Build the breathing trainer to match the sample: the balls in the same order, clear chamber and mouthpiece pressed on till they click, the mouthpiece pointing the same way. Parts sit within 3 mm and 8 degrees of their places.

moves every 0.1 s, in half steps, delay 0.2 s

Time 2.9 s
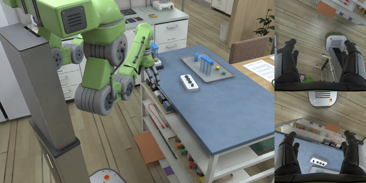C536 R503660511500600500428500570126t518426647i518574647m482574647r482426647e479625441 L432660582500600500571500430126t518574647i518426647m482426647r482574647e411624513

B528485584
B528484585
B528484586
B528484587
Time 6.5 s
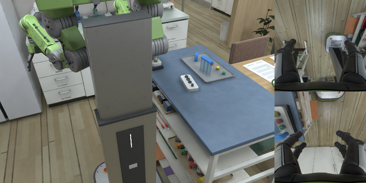C536 R479657618498600502405499468083t518447647i518546647m482546647r482454647e501623547 L352660552500600500595500532126t518574647i518426647m482426647r482574647e404624502

R631496538506500499500t500509500i500489500m500489500r500511500
R634496525t500509500i500488500m500488500r500512500
R637496512504500499500t500509500i500489500m500489500r500511500
R639498503504500499500t500510500i500494500m500494500r500506500
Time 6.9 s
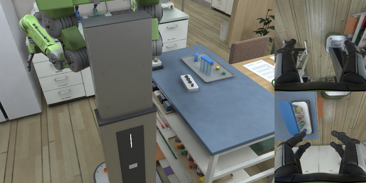C536 R503657625497600504405499468062t518457647i518535647m482535647r482465647e508622551 L352660552500600500595500532126t518574647i518426647m482426647r482574647e404624502

R638500493t500512499i500496499m500496499r500504499
R636500485504500499500t500504499i500493498m500493498r500507498
R635500480t500513497i500478493m500478493r500522493
R634500474t500504500i500500501m500500501r500500501
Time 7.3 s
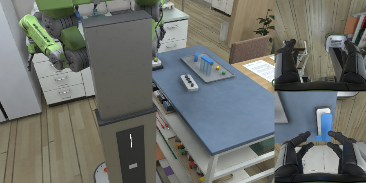C536 R536657624496600507405499467040t518469646i518525646m482525646r482476646e516621551 L352660552500600500595500532126t518574647i518426647m482426647r482574647e404624502

R632502468503500497500t500510498i500491498m500491498r500508498
R633504463504500499500t500498501i500511503m500511503r500489503
R630504458
R628504452502500500500
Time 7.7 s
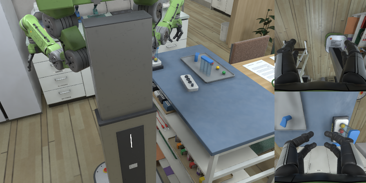C536 R564657618496600509406499467029t518476645i518520645m482520645r482479645e526620551 L352660552500600500595500532126t518574647i518426647m482426647r482574647e404624502

R627508446504500499500
R624510443
R621516438504500499500
R618520434504500499500
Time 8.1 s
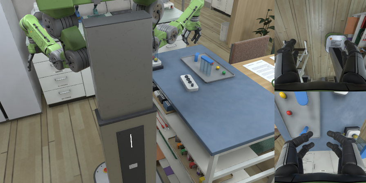C536 R591659607495599511406499467037t518473646i518527647m482527647r482474647e538619551 L352660552500600500595500532126t518574647i518426647m482426647r482574647e404624502

R615526433504500499500
R613534431506500499500
R605550433
R597564435504502499500
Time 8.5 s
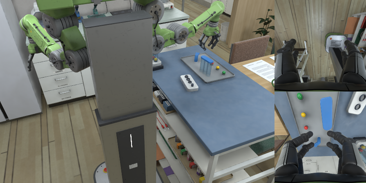C536 R616666593494599514406499467037t518473646i518527647m482527647r482473647e551618548 L353660552500600500595500532126t518574647i518426647m482426647r482574647e404624502

R579582446504502499500
R558592459
R533580475503500497500
R514558488
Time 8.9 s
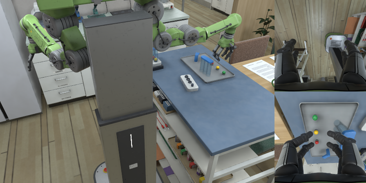C536 R630681584492599515406498467038t518473646i518527647m482527647r482473647e563621545 L353660552500600500595500532126t518574647i518426647m482426647r482574647e404624502

R501538498
R496522499
R498510499
hold
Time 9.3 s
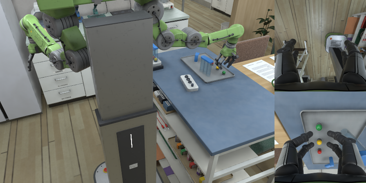C536 R632691583493598517406499467038t518473646i518527647m482527647r482473647e565624544 L352660552500600500595500532126t518574647i518426647m482426647r482574647e404624502

hold
hold
hold
hold
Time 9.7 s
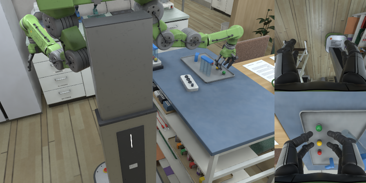C536 R632691583494598517406500467038t518473646i518527647m482527647r482473647e564624544 L353660552500600500595500532126t518574647i518426647m482426647r482574647e404624502

R496496499
R495496497
hold
hold
hold
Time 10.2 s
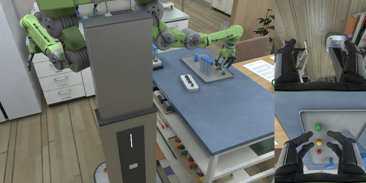C536 R632691583494598517406500467038t518473646i518527647m482527647r482473647e564625544 L353660552500600500595500532126t518574647i518426647m482426647r482574647e404624502

R504508499
R506518499
R503526497
R501528498t500502500i500497500m500497500r500503500
R500526498t500507500i500492500m500492500r500508500
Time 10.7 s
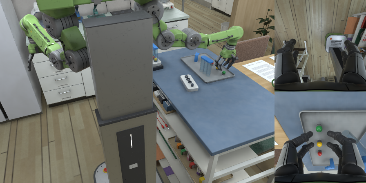C536 R633695583494598517406499467038t518473646i518527647m482527647r482473647e565625545 L353660552500600500595500532126t518574647i518426647m482426647r482574647e404624502

R498522499t500511500i500488500m500488500r500512500
R497512497t500511500i500488500m500488500r500512500
Rt500501500i500497499m500497499r500503499
R500500498t500500499i500498499m500499499r500501499
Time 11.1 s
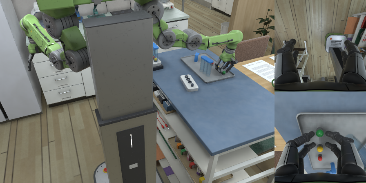C536 R633700583494598517406499467019t518482647i518517647m482516647r482484647e566626545 L353660552500600500595500532126t518574647i518426647m482426647r482574647e404624502

Rt500501499r500500499
Rt500505499i500496499m500497499r500503499
R498494499
R497476497
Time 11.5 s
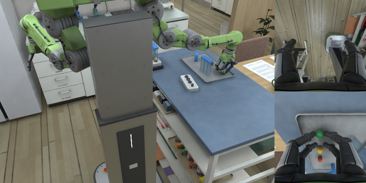C536 R633700583494598517406500467019t518482646i518517646m482515646r482486646e566626545 L353660552500600500595500532126t518574647i518426647m482426647r482574647e404624502

R497452497t500503499i500495499m500499500r500501500
R494426491
R484412485500502500500
R473408476
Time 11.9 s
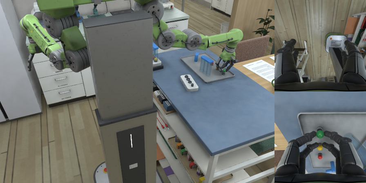C536 R633693583494598517406500467019t518483646i518517647m482513645r482487645e564625544 L353660552500600500595500532126t518574647i518426647m482426647r482574647e404624502

R463414466498502500500
R448426457499504502500
R434442450500506502500
R425460446500506502500
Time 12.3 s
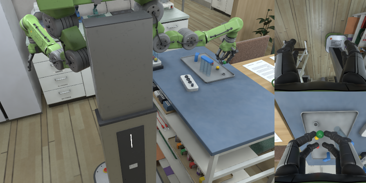C536 R627675577496599517405501469018t518483646i518517647m482512645r482488645e556623540 L353660552500600500595500532126t518574647i518426647m482426647r482574647e404624502

R417478446499506504500
R412494449499506504500e418506468
R409506456499508502500e414516469
R409518463499508502500e413526472
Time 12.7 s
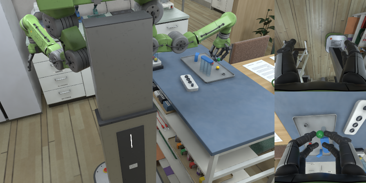C536 R608668565497598518403501474018t518483646i518517647m482512645r482488645e539625532 L353660552500600500595500532126t518574647i518426647m482426647r482574647e404624502

R408528467499506504500e413532474
R409536473499506504500e414532476
R410544479499506502500
R416552483499506502500
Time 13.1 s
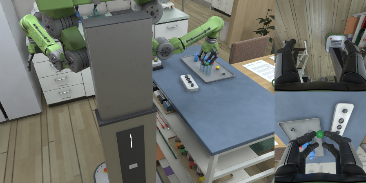C536 R589672558498598518402501480018t518483646i518517647m482512645r482488645e520632526 L352660552500600500595500532126t518574647i518426647m482426647r482574647e404625502

R425556489499504502500
R449550494
R472538494500502502500
R489524497
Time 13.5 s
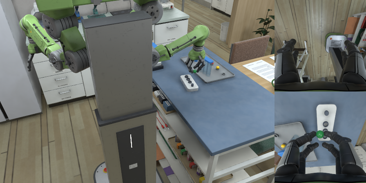C536 R575682556498599517401501483018t518483646i518517647m482512645r482488645e504638521 L352660552500600500595500532126t518574647i518426647m482426647r482574647e404625502

R496516499
hold
hold
hold
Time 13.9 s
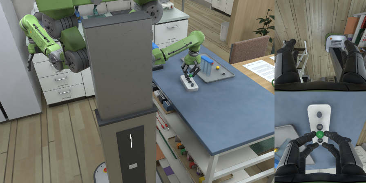C536 R572687556497598517401500484018t518483646i518517647m482512645r482488645e502639521 L352660552500600500595500532126t518574647i518426647m482426647r482574647e404625502

hold
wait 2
R504502499
hold
hold
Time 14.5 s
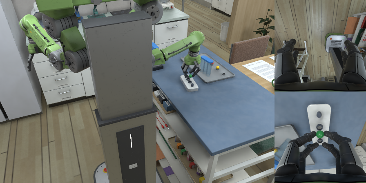C536 R573687556497598517401500484018t518483646i518517647m482512645r482488645e503639521 L352660552500600500595500532126t518574647i518426647m482426647r482574647e404625502

hold
R501512498
R501526498
R501532498
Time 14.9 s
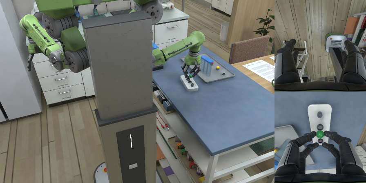C536 R573689556497598517401500484018t518483646i518517647m482512645r482488645e503640521 L352660552500600500595500532126t518574647i518426647m482426647r482574647e404625502

R501530498t500502499i500497499
R501522498t500501500i500499500
R500512500t500499500i500501500r500499500
R500504498t500499500i500501500m500502500r500498500
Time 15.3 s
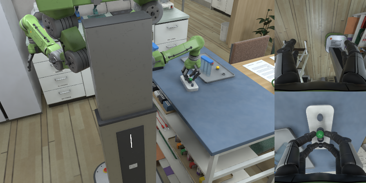C536 R573695556497598517401500484019t518482647i518517647m482512645r482488645e502642521 L352660552500600500595500532126t518574647i518426647m482426647r482574647e404625502

Rt500498500i500502500m500503500r500497500
Rt500497500i500503500m500504500r500497500
Rt500494500i500506500m500508501r500492501
Rt500493500i500508500m500511501r500489501
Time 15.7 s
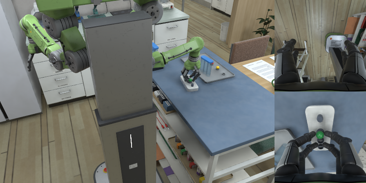C536 R573695556497598517401500484025t518479647i518520647m482516645r482485645e502642521 L352660552500600500595500532126t518574647i518426647m482426647r482574647e404625502

hold
Rm500506501r500494501
R500496500
R502480501i500500499r500498500
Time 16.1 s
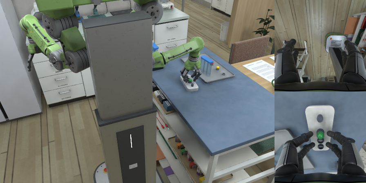C536 R573695556497598517401500484038t518473647i518527647m482526647r482474647e502642521 L352660552500600500595500532126t518574647i518426647m482426647r482574647e404625502

R505458505m500501500
R522434523
R540420548
R558418568
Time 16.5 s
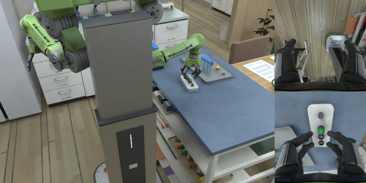C536 R575687558498598517401500484038t518473647i518527646m482527647r482473646e505640522 L352660552500600500595500532126t518574647i518426647m482426647r482574647e404625502

R569426582
R578436590
R578446592500500500500
R581456596
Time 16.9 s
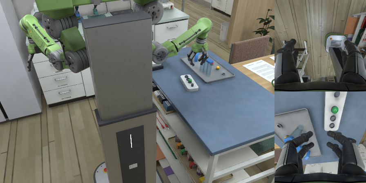C536 R589671574497599517401500484038t518473647i518527646m482527647r482473646e525633531 L352660552500600500595500532126t518574647i518426647m482426647r482574647e404625502

R581468598
R584484599
R584504599
R580532592
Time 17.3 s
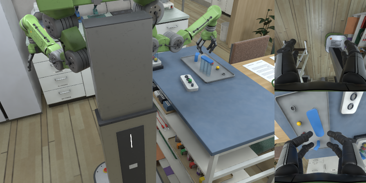C536 R608665598496599516401499483038t518473647i518527646m482527647r482473646e546625546 L352660552500600500595500532126t518574647i518426647m482426647r482574647e404625502

R569560582
R552586561
R534598539
R517584519
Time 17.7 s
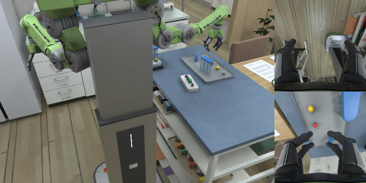C536 R621676613495599515401498483038t518473647i518527646m482527647r482473646e561621559 L353660552500600500595500532126t518574647i518426647m482426647r482574647e404625502

R507560504
R501540498
R499528494
R499512496
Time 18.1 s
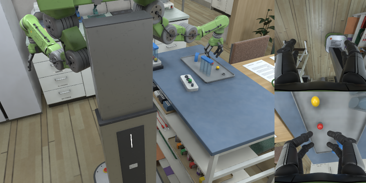C536 R623690616496599516401499484038t518473647i518527646m482527647r482473646e563623561 L353660552500600500595500532126t518574647i518426647m482426647r482574647e404625502

hold
R500500498
hold
R499500496
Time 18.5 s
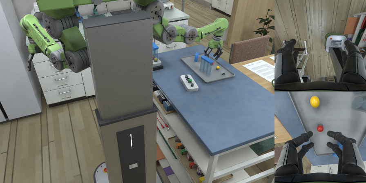C536 R623692616497599517401500484038t518473647i518527646m482527647r482473646e562624561 L353660552500600500595500532126t518574647i518426647m482426647r482574647e404625502

R499508496
R500518498
R500522498
R498524499t500503500i500498500m500497500r500502500
